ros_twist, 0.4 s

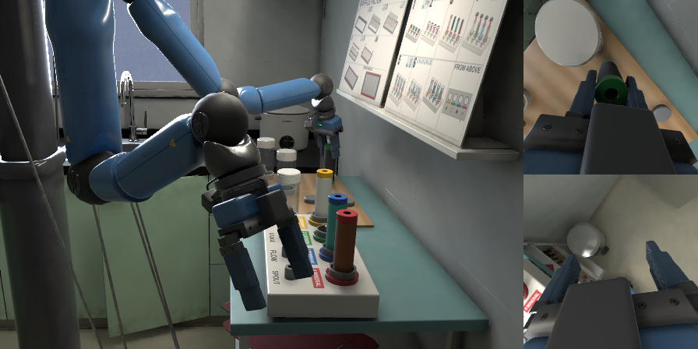R 377 -485 178, 34 -32 -88, -68 -73 0, 94. L 639 442 122, 22 16 -96, 59 -80 0, 39. Base. Camera 310 -1028 486, 7 96 -28, 100 -7 2

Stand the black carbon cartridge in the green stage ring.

right_twist: {linear: {x: 0.000, y: 0.000, z: 0.000}, angular: {x: 0.00, y: 0.00, z: 0.00}}
right_gripper: {position: 0.094}
left_twist: {linear: {x: 0.024, y: -0.151, z: 0.071}, angular: {x: 0.04, y: -0.11, z: -0.33}}
left_gripper: {position: 0.027}
cmd_vel: {linear: {x: 0.000, y: 0.000}, angular: {z: 0.000}}
